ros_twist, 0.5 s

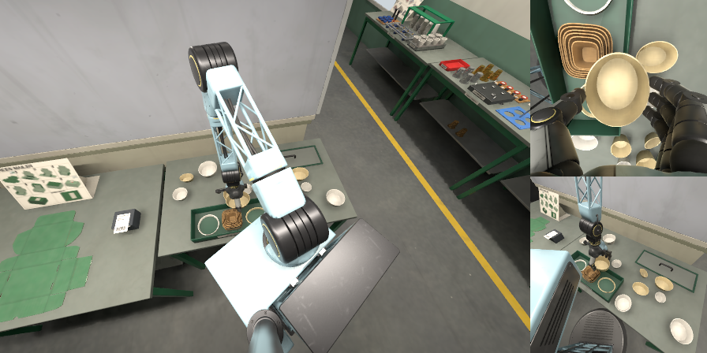R 474 -53 148, 2 -1 -100, 87 -50 2, 106, tips 0 -68 176, 30 57 178, 0 61 178, -30 57 178. Base. Camera -8 157 1184, 40 -35 -85, -66 -75 0

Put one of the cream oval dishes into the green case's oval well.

twist: {linear: {x: -0.186, y: -0.081, z: -0.026}, angular: {x: 0.01, y: 0.00, z: -0.02}}
gripper: {position: 0.091}
thumb: {thumb_x: 0.000, thumb_y: 0.000, thumb_z: 0.000}
index: {index_x: 0.000, index_y: 0.000, index_z: 0.000}
middle: {middle_x: 0.000, middle_y: 0.000, middle_z: 0.000}
ring: {ring_x: 0.000, ring_y: 0.000, ring_z: 0.000}
cmd_vel: {linear: {x: 0.000, y: 0.000}, angular: {z: 0.000}}
